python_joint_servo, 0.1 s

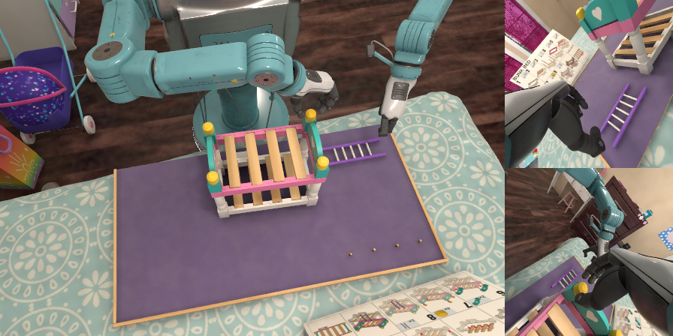R joints 120 7 -83 84 113 -62 -25, 489 124 256, 6 4 -100, -18 98 3, 31, tips 15 23 125, 24 68 125, 6 69 125. L joints 101 89 -84 131 73 -56 26, 484 325 130, -1 1 -100, -93 36 1, 27, tips 16 -16 108, 17 -72 108, 6 -44 75. Torso joints 124. Base. Camera 916 -65 876, -45 5 -89, 18 98 -3
right.servo_j([2.098, 0.118, -1.455, 1.464, 1.965, -1.078, -0.437])
right.gripper.move(0.031)
right.move_thumb(0.015, 0.023, 0.125)
right.move_index(0.024, 0.068, 0.125)
right.move_middle(0.006, 0.069, 0.125)
left.servo_j([1.759, 1.547, -1.467, 2.288, 1.277, -0.969, 0.461])
left.gripper.move(0.027)
left.move_thumb(0.016, -0.016, 0.108)
left.move_index(0.017, -0.072, 0.108)
left.move_middle(0.006, -0.044, 0.075)
torso.move(0.124)
base.move(0.000, 0.000, 0.000)

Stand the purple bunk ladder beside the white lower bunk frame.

right.servo_j([2.133, 0.144, -1.438, 1.473, 1.989, -1.102, -0.420])
right.gripper.move(0.034)
right.move_thumb(0.015, 0.022, 0.125)
right.move_index(0.024, 0.071, 0.125)
right.move_middle(0.006, 0.071, 0.125)
left.servo_j([1.628, 1.505, -1.553, 2.393, 0.844, -1.006, 0.996])
left.gripper.move(0.015)
left.move_thumb(0.017, -0.027, 0.106)
left.move_index(0.017, -0.067, 0.108)
left.move_middle(0.006, -0.044, 0.074)
